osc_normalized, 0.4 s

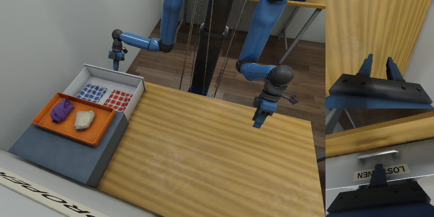R 266 -565 103, 61 2 -79, -3 100 0, 0. L 455 314 231, 39 4 -92, 92 -5 39, 40. Base. Camera 909 60 885, -49 -22 -84, -35 94 -4

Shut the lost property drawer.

[0.111, 0.002, 0.002, 0.000, 0.000, 0.000, 1.00, 0.000, 0.000, 0.000, 0.000, 0.000, 0.000, 0.14, 0.000, 0.000, 0.000]
